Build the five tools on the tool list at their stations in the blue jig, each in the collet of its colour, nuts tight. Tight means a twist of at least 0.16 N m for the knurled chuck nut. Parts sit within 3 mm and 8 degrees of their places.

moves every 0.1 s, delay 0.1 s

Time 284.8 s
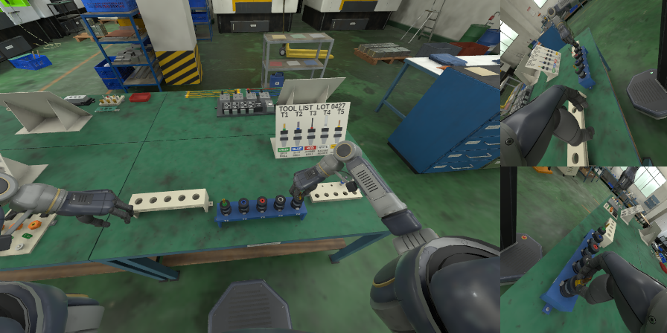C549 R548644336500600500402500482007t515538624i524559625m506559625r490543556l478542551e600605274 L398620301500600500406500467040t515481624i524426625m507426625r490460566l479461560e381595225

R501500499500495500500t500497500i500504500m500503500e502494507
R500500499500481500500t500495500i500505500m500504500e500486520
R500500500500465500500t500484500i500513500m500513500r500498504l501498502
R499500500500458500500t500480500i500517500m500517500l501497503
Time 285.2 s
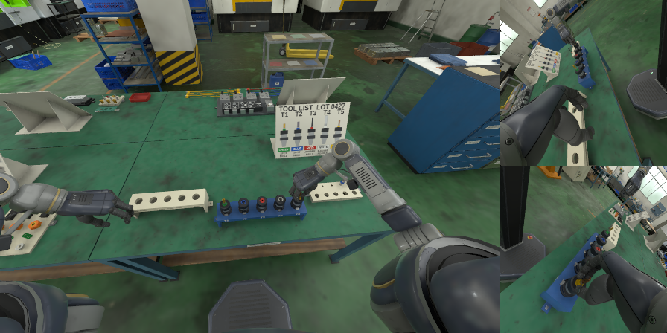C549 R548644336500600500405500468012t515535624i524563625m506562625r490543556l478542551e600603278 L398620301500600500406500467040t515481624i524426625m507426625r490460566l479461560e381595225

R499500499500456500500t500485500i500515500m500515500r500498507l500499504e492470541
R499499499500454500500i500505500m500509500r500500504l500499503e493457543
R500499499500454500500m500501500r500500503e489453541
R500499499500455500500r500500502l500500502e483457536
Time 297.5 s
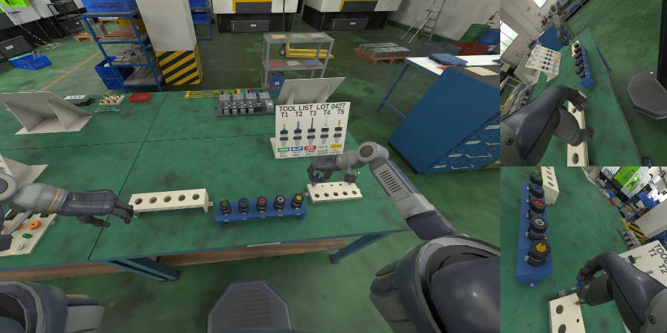C549 R565643355500600501415500553009t515534624i524557625m506559625r490542556l478542551e608598269 L398619301500600500406500467040t515481624i524426625m507426625r490460566l479461560e380595225

R444483480500484501500e495496518
R444482481500484501500e492496523
R444483481499485501500e489495527
R444488480499485500500e486496529
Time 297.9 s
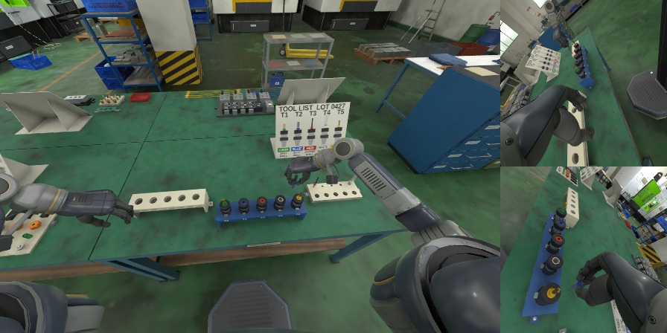C549 R540635347500600501405500531009t515534624i524557625m506559625r490543556l478542551e606597277 L398620301500600500406500467040t515481624i524426625m507426625r490460566l479461560e381595225

R443493479500484500500e482498530
R442496479500484501500e477498532
R443498480500485501500e473498532
R449500482500485501500e471498530
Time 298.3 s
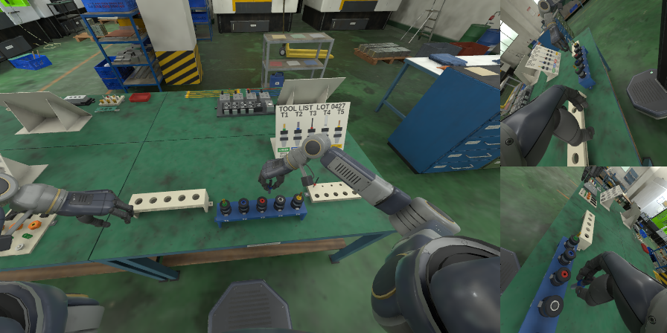C549 R514632338500600500400500507009t515534624i524557625m506559625r490543556l478542551e598595290 L398620301500600500406500467040t515481624i524426625m507426625r490460566l479461560e381595225

R457502485500485501500e472498525
R468504488501489501500
R480505492501493500500
R491503495
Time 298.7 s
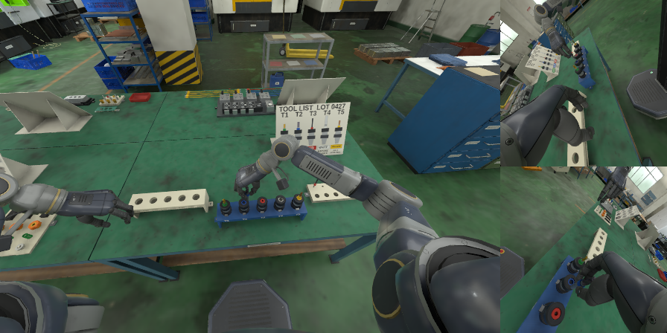C549 R494633331500600500401500486009t515534624i524557625m506559625r490543556l478542551e586594301 L398620300500600500406500467040t515481624i524426625m507426625r490460566l479461560e381595225

R498500498500499501500
hold
R502499499
hold
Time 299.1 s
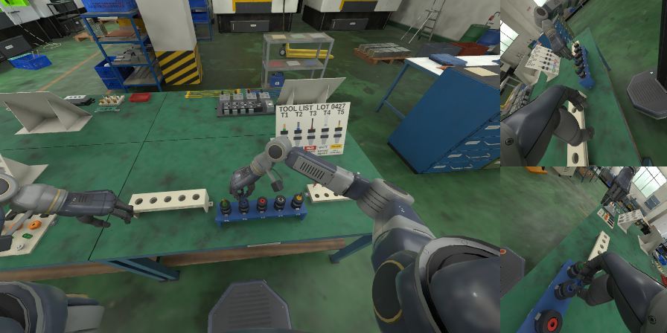C549 R491634330500600500401500483009t515534624i524557625m506559625r490543556l478542551e584595303 L398620300500600500406500467040t515481624i524426625m507426625r490460566l479461560e381595225

R502502499
R502505500
R502504500
R502503499
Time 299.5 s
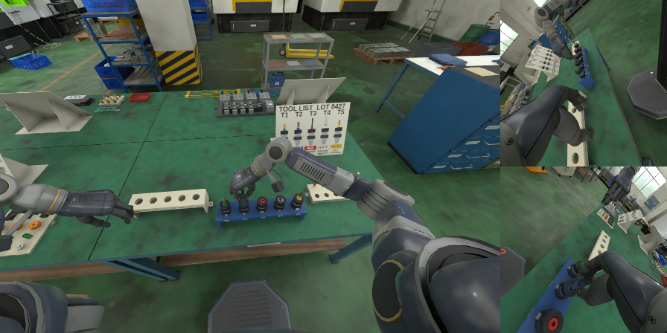C549 R492635331500600500401500483009t515534624i524557625m506559625r490543556l478542551e584595302 L398620300500600500406500467040t515481624i524426625m507426625r490460566l479461560e381595225

R502503499
R501503499
R501502499
hold
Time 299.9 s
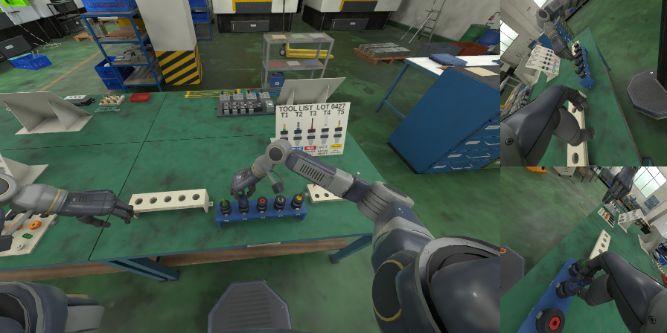C549 R492637331500600500401500483009t515534624i524557625m506559625r490543556l478542551e584596302 L398620300500600500406500467040t515481624i524426625m507426625r490460566l479461560e381595225

hold
hold
hold
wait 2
R502499498
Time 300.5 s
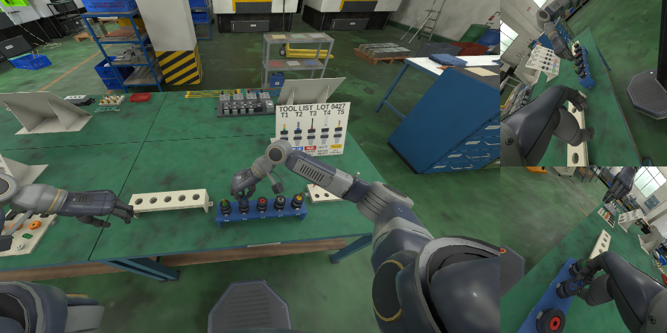C549 R492637331500600500401500483009t515534624i524557625m506559625r490543556l478542551e584596301 L398620300500600500406500467040t515481624i524426625m507426625r490460566l479461560e381595225

hold
hold
Rt500510497i499495499m500494497
R501500499
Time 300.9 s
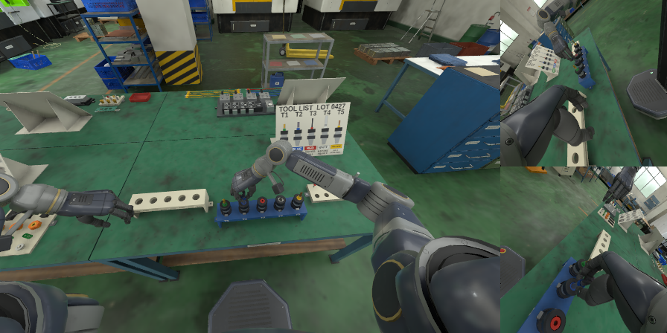C549 R492637331500600500401500483009t515534624i524557625m506559625r490543556l478542551e584597301 L398620300500600500406500467040t515481624i524426625m507426625r490460566l479461560e381595225

R501503499
R502507498
R502511499
R502513499
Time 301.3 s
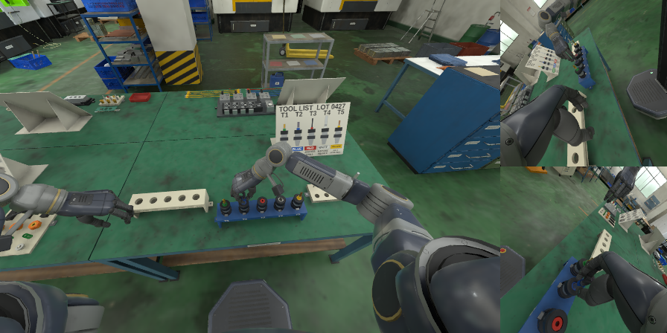C549 R492640330500600500401500483009t514534624i524557626m506559625r490543556l478542551e584597301 L398620300500600500406500467040t515481624i524426625m507426625r490460566l479461560e381595225

R502511499
R502507499e500500500
R501503499
hold
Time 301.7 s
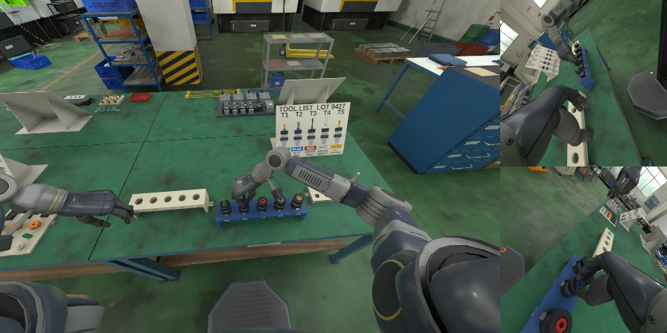C549 R492644330500600500401500483009t514534624i524557626m506559625r490543556l478542551e584599299 L398620300500600500406500467040t515481624i524426625m507426625r490460566l479461560e381595225

hold
Rt501508498i499496499m500495498
R502501499500499500500t500503499i500499499m500498499
R502501499500498500500t500499500i500501500m500501500
R502500500500495500500t500498500i500502500m500502500
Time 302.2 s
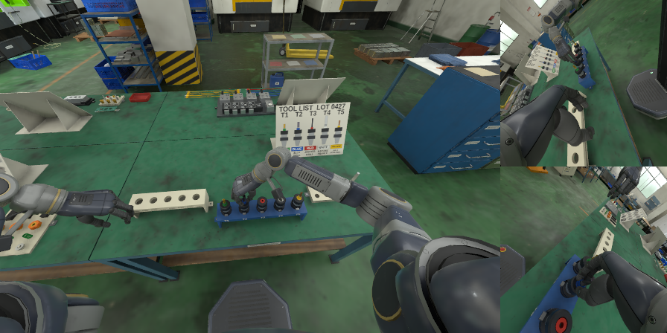C549 R492644330499600500402499482010t514534624i524557626m506560625r490543556l478542551e584599300 L398620301500600500406500467040t515481624i524426625m507426625r490460566l479461560e381595225

R502500500500479499500t500497500i500504500m500503500
R501501500500462499500t500496500i500505500m500504500
R500501500500453500500t501489500i501515499m500512499r500499502l500499501
R500500499500450500500t501486500i501521499m500518499r500498506l501498505e460479528
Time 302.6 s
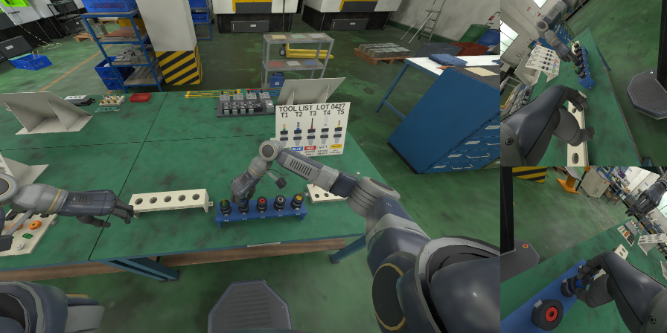C549 R492644331500600500416500445018t514530624i524561625m506564625r490543556l478542551e578596305 L398620301500600500406500467040t515481624i524426625m507426625r490460566l479461560e381595225

R500500498500450500500i500522499m501517499r500498504l500498504
R500499499500450500500i499511500m501508501r500499507l501499506
R500499499500450500500i499499501m500499501r500499505e452479516
R500499499500451500500i500495501m500496501r500499505l501500504
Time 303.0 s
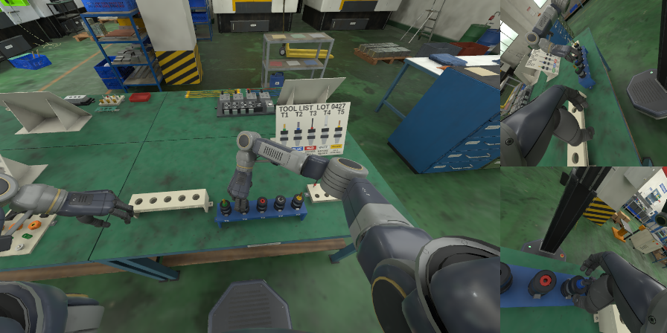C549 R492644331500600500479500402050t515517624i524583625m506581625r490541562l478539556e560588316 L398620300500600500406500467040t515481624i524426625m507426625r490460566l479461560e381595224

R500499499500451500500r500500502l500500502
R501500499500454500500i500498500r500500501e466485503
R501504499500472500500i500499500
R501508499500491500500
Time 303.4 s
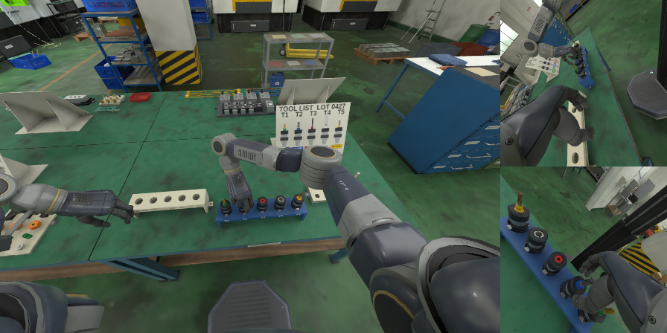C549 R492644331500600499546500411046t515517624i524578625m506577625r490540566l479539559e543580319 L398620300500600500406500467040t515481624i524426625m507426625r490460566l479461560e381595224

R502508498
R502506499501500500500
hold
R501501499500500500500
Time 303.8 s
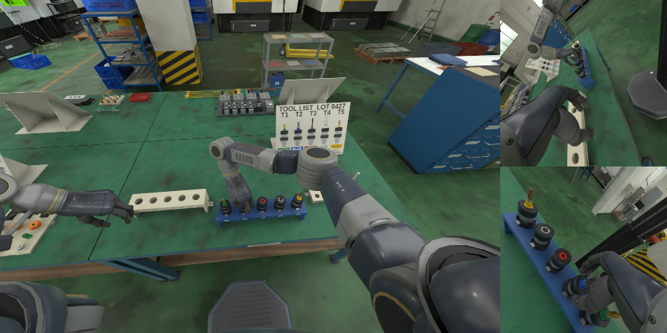C549 R492648331500600500550500413046t515517624i524577625m506577625r490540566l478539559e540581319 L398620300500600500406500467040t515481624i524426625m507426625r490460566l479461560e381595224

hold
hold
Rt500504500i500496500m500496500
Ri500495500m500495500
Rt500504500i500495500m500495500
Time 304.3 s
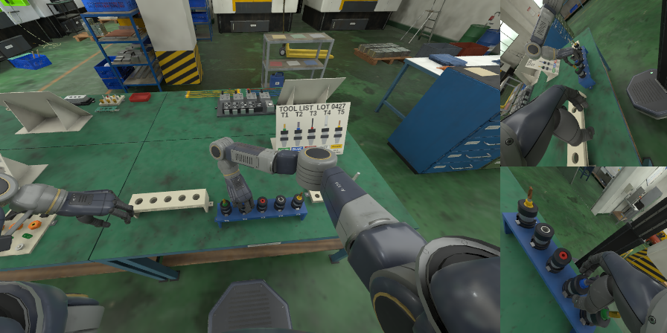C549 R492648331500600499550499413045t515517624i524577625m506576625r490540566l478539559e540581319 L398620300500600500406500467040t515481624i524426625m507426625r490460566l479461560e381595225

Rt500504500i500495500m500495500
Rt500499500i500495500m500499500
Ri500498500
Rt501517497i499492498m500491497r500500499l500500499
Rt503534490i498484495m499483494r500500497l500500497
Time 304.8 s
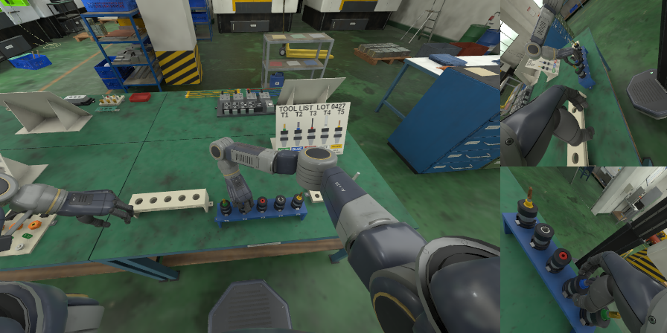C549 R492648331500600499550499413038t515519624i524571626m506573626r490540566l478539559e540581319 L398620300500600500406500467040t515481624i524426625m507426625r490460566l479461560e381595225

R501499499500504500500t503534489i498484495m499483494l501500497
R501499499500522500500t503533489i498483495m499482494r500500497
R501499499500541500500r500500497l501501498e527510498
R501499499500549500500m500482493l501501498
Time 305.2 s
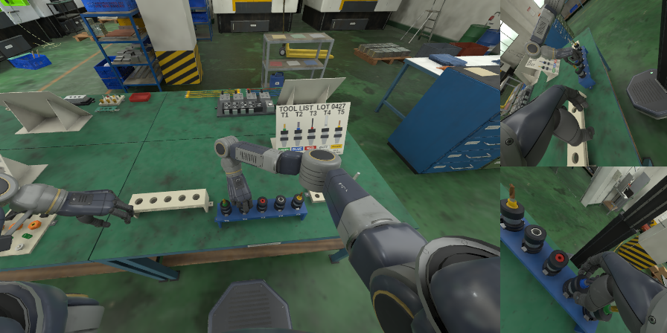C549 R492648331500600500528499404033t515523624i524570625m506571625r490540563l479539556e543582318 L398620300500600500406500467040t515481624i524426625m507426625r490460566l479461560e381595225

R502500499500550501500t504536486i497480494m500480492r500500497l500500498
R502500499501550501500t505540483i497478493m499477491r500500497l500500498e547518487
R502500500501551500500t506544480i496476492m499475489l500500498
R502500500500551500500r500501497l500501498e545519477
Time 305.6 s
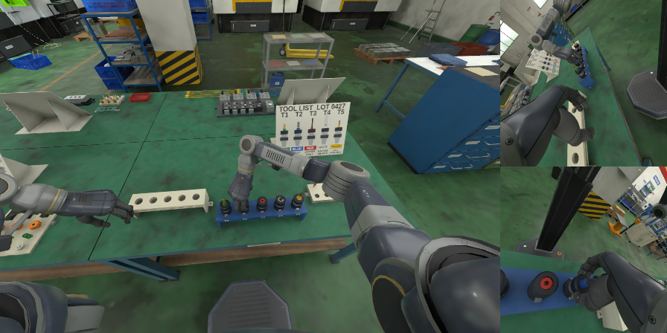C549 R492648331500600500453500412033t514523624i525569625m506572625r490540559l479540553e561590315 L398620300500600500406500467040t515481624i524426625m507426625r490460566l479461560e381595225

R502500500500551500500l500501498
R502500500501551500500
R502500500501551500500e533516470
R503500500501549500500r499501499l500501499
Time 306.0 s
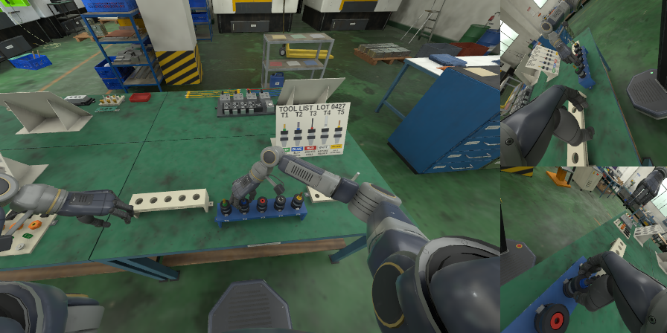C549 R492648330500600500404500471032t514523624i524570625m507572625r490541557l478541551e580599303 L398620301500600500406500467040t515481624i524426625m507426625r490460566l479461560e381595225

R503501500501547500500
R503501500500546500500
R503501500500546499500r500502499
R503500500501548499500
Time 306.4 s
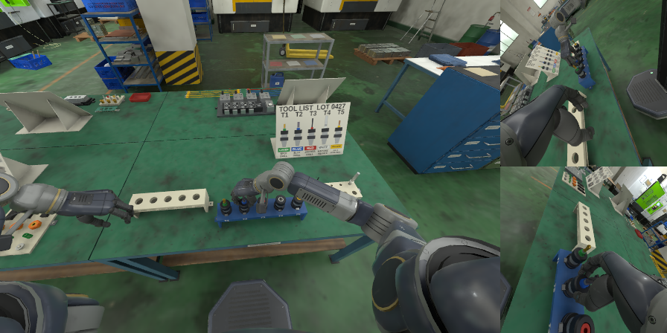C549 R492648330499600499409500541032t515523624i524570625m507572625r490542556l478542551e587606291 L398620301500600500406500467040t515481624i524426625m507426625r490460566l479461560e381595225

R503500500501550499500
R503500500501551499500
R502500499500551498500
R502500499500545499500e461511505
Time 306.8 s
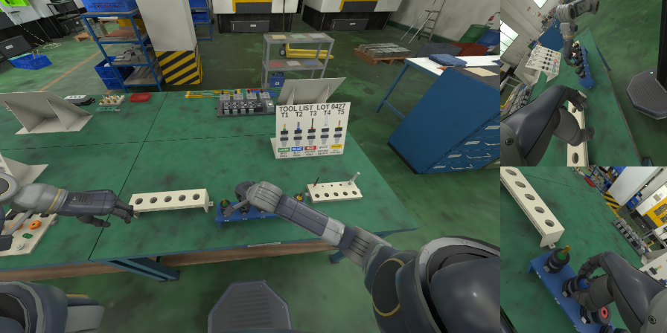C549 R492648331499600500463500593032t514523624i524569625m508572625r490543555l478542550e576619281 L398620301500600500406500467040t515481624i524426625m507426625r490460566l479461560e381595225

R503500499501537499500
R504500499500527499500t508540483i497479493m497476490
R504500499500520499500t511542482i496479493
R505500498500513499500t514544480i496478492m497473488
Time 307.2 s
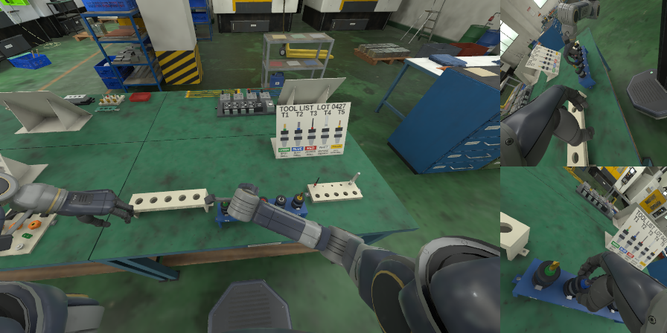C549 R492648330499600500512500599032t508524624i525568625m507573626r490543555l478542550e562623282 L398620301500600500406500467040t515481624i524426625m507426625r490460566l479461560e382595225

hold
Rt517543480
hold
Rt517543481i496480493m499474489
Rt509522494i497490497m499487496
R506500499499501499500t499500500i499500500m499500500
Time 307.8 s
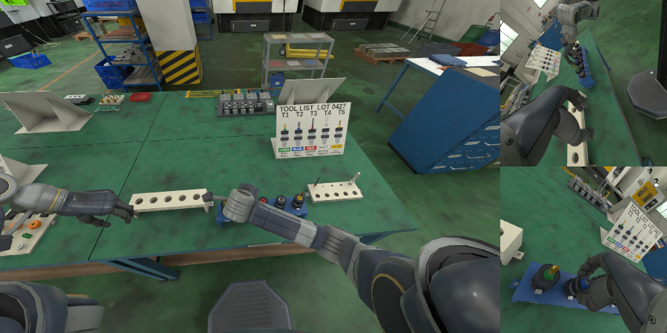C549 R492648330499600501518499598031t508524624i526567625m507573626r490543555l478542550e560623283 L398620300500600500406500467040t515481624i524426625m507426625r490460566l479461560e382595225

R505500499499500499500t499498500i499502500m499501500
Rt499498500i499502500m499503500
R503496498499499500500t499498499i500502500m500504500
R501490498499497500500t502492500i499507500m500508500r500498502l500498502
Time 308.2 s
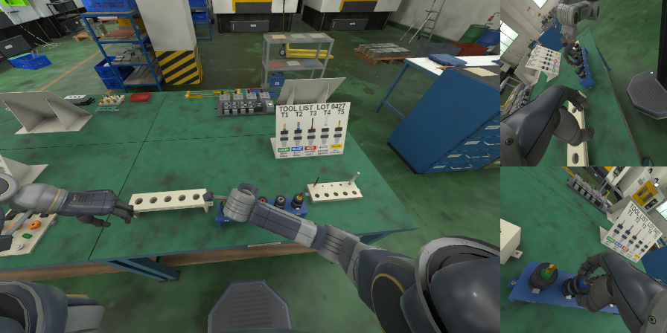C549 R492648331500600501518499598037t508520624i526571625m507574626r490543555l478542550e559623284 L398620301500600500406500467040t515481624i524426625m507426625r490460566l479461560e381595225

R500483498500495500500t505491500i499509499r500499504l500499503
R500477499500493500500t506494501i498508500m500502500r500498507l501498506e502491513
R500472499500492500500t504499501i499503500l501499504e502489517
R501468499500491500500t503501500m500498499r500499503l501498504
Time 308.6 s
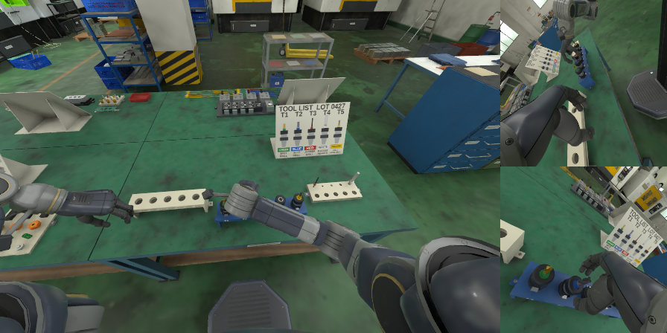C549 R492641330500600500511500599053t512513624i525580625m507581626r490542559l478541554e560621287 L398620301500600500406500467040t515481624i524426625m507426625r490460566l479461560e381595225

R515475505499491500500r500500502l501499503
R535488514499492500500t501501500i499499500r500500502
R549500520500492500500r500500502l500500502e538505476
R553507521500492500500r500500502e538506468
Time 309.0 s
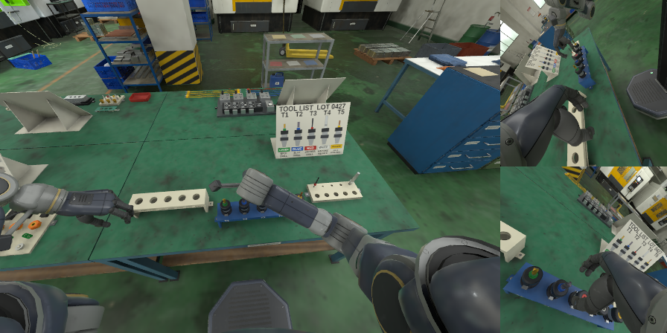C549 R499631333500600499498501600051t515514624i524580625m506579625r490541564l479539558e566618288 L398620301500600500406500467040t515481624i524426625m507426625r490460566l479461560e381595225

R553509521500492500500e532505466
R551509521501491500500r500499501e527503469
R551510521501491500500e523500473
R552510521500492500500e521497478
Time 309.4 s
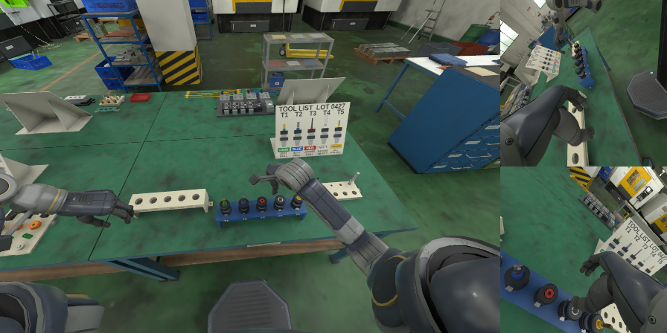C549 R522634343500600500485500599051t515514624i523580625m506579625r490541565l479539559e580620274 L398620301500600500406500467040t515481624i524426625m507426625r490460566l479461560e381595225

R552511521500492500500e519494484
R552512521500492500500e518493488
R550516520500492500500e516492491
R548521520501492500500e514492494
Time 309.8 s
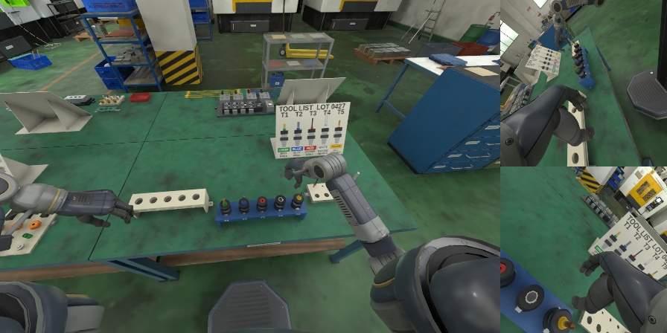C549 R545640353500600499472501596051t515514624i523580625m506579625r490540566l479539559e589618266 L398620301500600500406500467040t515481624i524426625m507426625r490460566l479461560e381595225

R547525519501492500500
R546525518500492500500
R543523518501492500500
R538521516501492500500
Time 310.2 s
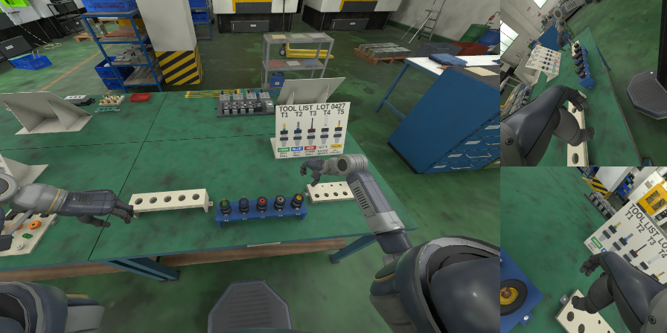C549 R566650362500600499461501592051t515514624i523579625m506579625r490540566l479539559e594614265 L398620301500600500406500467040t515481624i524426625m507426625r490460566l479461560e381595225

R529519511501493499500
R519516506501495499500
R509510503500497500500
R503503500
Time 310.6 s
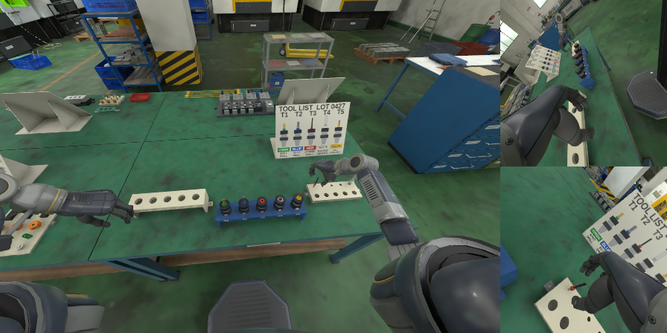C549 R579659368500600500451500587051t515514624i523579625m506579625r490540566l479539559e596611269 L398620300500600500406500467040t515481624i524426625m507426625r490460566l479461560e380595225

hold
hold
hold
hold
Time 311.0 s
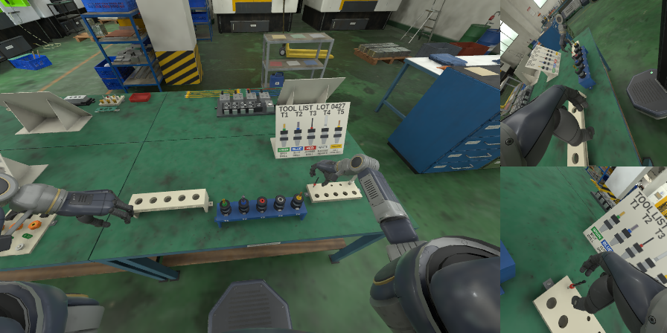C549 R580660368500600500450500587051t515514624i523579625m506579625r490540566l479539559e596611270 L398620301500600500406500467040t515481624i524426625m507426625r490460566l479461560e381595225

hold
R499500500
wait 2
R500500499t500501500i500499500
R501507498t500509500i500491500m500491500
R501515498501500500500t500512500i500488500m500489500
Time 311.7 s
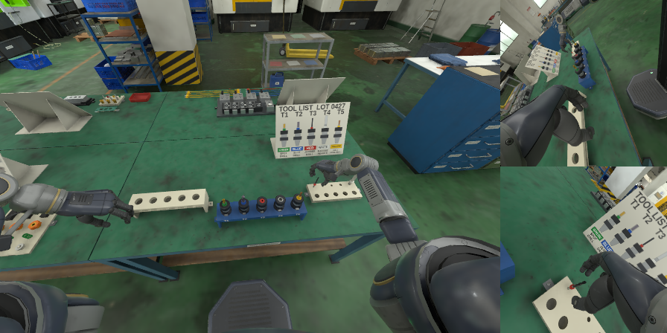C549 R579660368500600500450500587050t515514624i523579625m506579625r490540566l479539559e596611270 L398620301500600500406500467040t515481624i524426625m507426625r490460566l479461560e381595225

R500518499t500512500i500488500m500488500e497503499
R500517499t500503500i500498500m500499500
R501513499t502517495i499491497m499492497r500501498l500501499
R500508499t500503500i500497500m500496500r500500501l500500501
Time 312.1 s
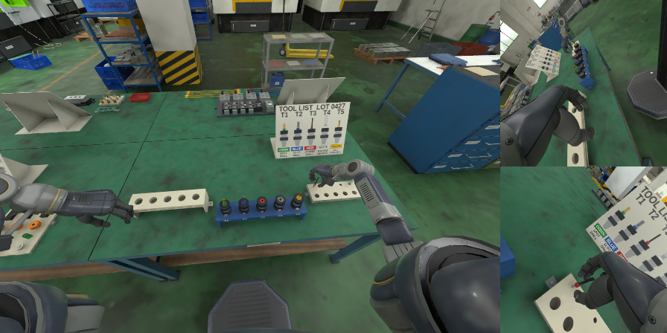C549 R579668368500600500450500587027t515526624i523567625m506568625r490540566l479539559e594613270 L398620301500600500406500467040t515481624i524426625m507426625r490460566l479461560e381595225

R500504499t501514496i499492498m500492498r500500499l500500499
Rt499495502i501502501m500501502r500500501l500500501
Rt500507498i500497499m500497499r500500499l501500499
Rt502517494i499492498m499492497r500500497l501501498
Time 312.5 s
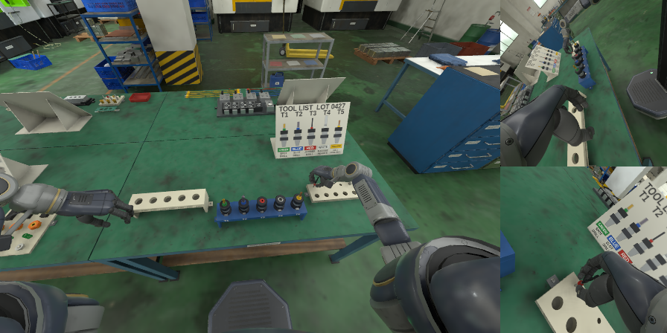C549 R579670368500600500450500587011t516536622i523561624m506562624r490540565l478539559e594613270 L398620301500600500406500467040t515481624i524426625m507426625r490460566l479461560e381595225

Rt500499501i500499501m500498501r500500501l500500501
Rt499491503i501503502m500502502
Rt499494502i501503501m501503501r500500502l500500501
Rt500504499i500498499m500497499r500500498l501500498
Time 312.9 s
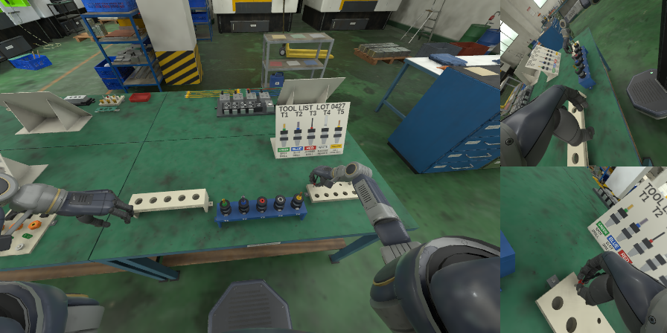C549 R579670368500600500450500587010t516536623i523561625m506561625r490540565l478539559e594613270 L398620301500600500406500467040t515481624i524426625m507426625r490460566l479461560e381595225

Rt501511497i499495498m500495498r500500497
Rt500502501i500496501m500497501r500500501l500500501
Rt499495502i500501501m500503501
Rt500498500m500501500r500500502l500500501
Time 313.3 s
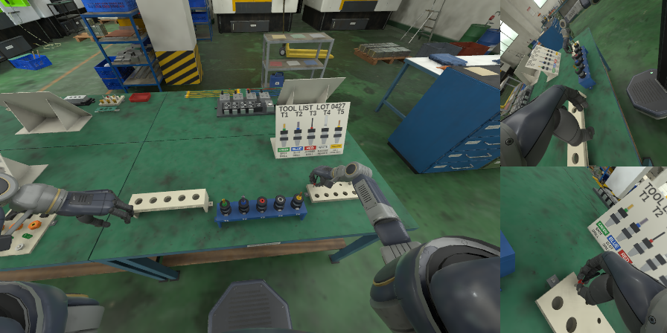C549 R579670368500600500450500587005t516539623i523559625m506559624r490540564l479539558e594613270 L398620301500600500406500467040t515481624i524426625m507426625r490460566l479461560e381595225

Rt501507498i500498499m500496499r500501498l500500498
Rt501512496i499495498m500493498r500500497l501500497
Rt500499501i500497500m500499501r500500501l500500501
Ri500499500m500501500r500500502
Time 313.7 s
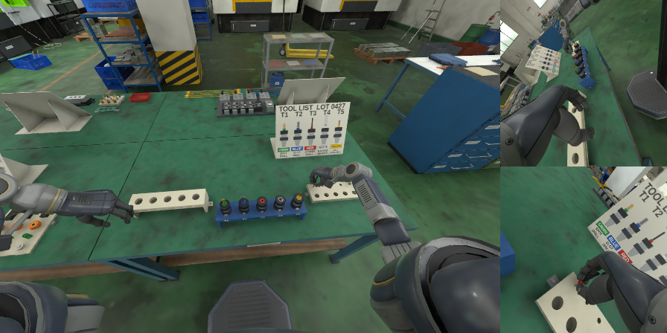C549 R579670368500600500450500587004t516539623i523559625m506558625r490541564l479539558e594613270 L398620301500600500406500467040t515481624i524426625m507426625r490460566l479461560e381595225

Rt500502499i500498499m500499499r499500500l500500501
Rt501509497i499497499m500497499r500500497l501500497
R500498499m500497499l501500497
R500490499i499496499m500496499r500500497
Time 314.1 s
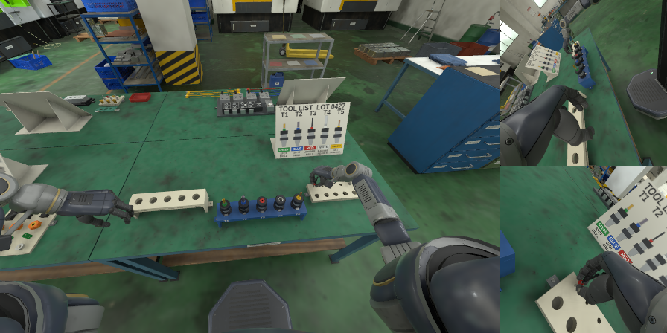C549 R579670368500600500450500587005t516538623i523558625m506558624r490540564l479539558e594613270 L398620301500600500406500467040t515481624i524426625m507426625r490460566l479461560e381595225

R499480498500499500500r500500497l501500498
R488473492500493500500i500495498l500500498
R474470485500487500500t500508497r500500497l500500498
R464470480500482500500r500500497l500500498e506495498
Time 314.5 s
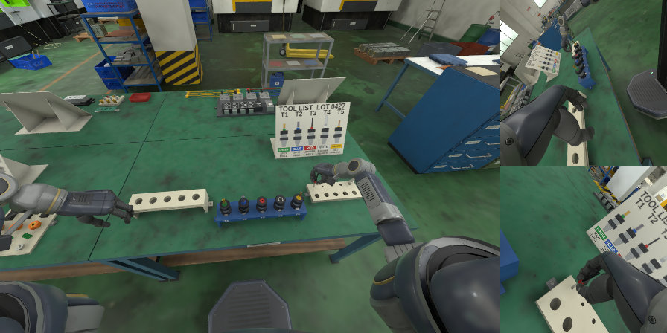C549 R577663367500600500446500584004t516539623i523558625m506557625r490540561l479539555e595612269 L398620300500600500406500467040t515481624i524426625m507426625r490460566l479461560e380595225

R459471478500479500500i499496499l500501498e506494501
R456472477500478500500e504495505
R455473476499478501500m499496498r500501498l500501498e503494509
R456472476499477501500
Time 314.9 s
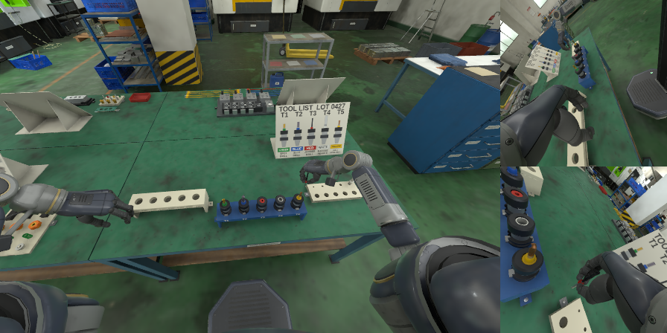C549 R559650358501600501424500565003t516540623i524558625m506557625r490540558l479540553e597611269 L398620301500600500406500467040t515481624i524426625m507426625r490460566l479461560e381595225

R456471476500477500500
R456472476500478500500t501507498r499501499l500501499
R456473476499478501500
R453481475499478501500e495490525
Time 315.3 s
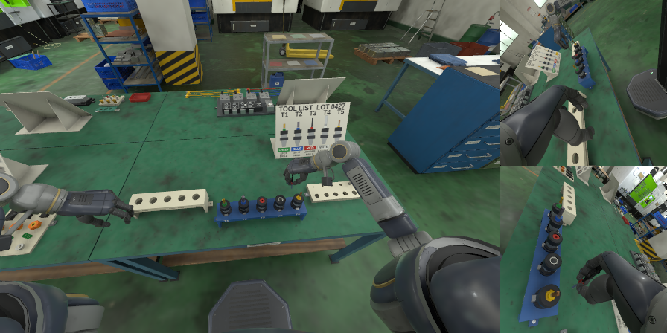C549 R540638347501600501406500535003t516540623i524558625m505557624r490541557l478541551e598607275 L398620301500600500406500467040t515481624i524426625m507426625r490460566l479461560e381595225

R452490474500478500500t500507498i499495499r500502500e491492525
R457496476500478500500e487495524
R463499479499479501500e485496522
R473503484499484501500e487498516
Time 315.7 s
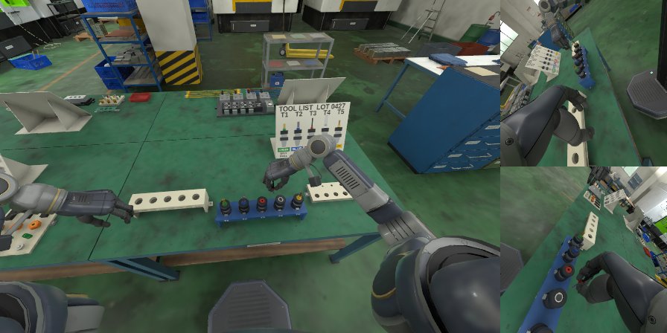C549 R519632337501600501400501501002t516540623i524558625m505557624r490543556l478541551e594604285 L398620301500600500406500467040t515481624i524426625m507426625r490460566l479461560e381595225

R483505490500489501500
R492503495
hold
hold
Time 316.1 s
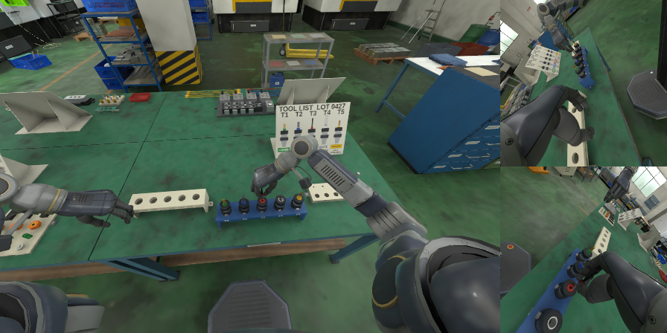C549 R510634332500600500401500483002t516540623i524558626m505557624r490543556l478541551e590604290 L398620300500600500406500467040t515481624i524426625m507426625r490460566l479461560e381595225

R502500499500500500500
hold
R501503498
R501505497
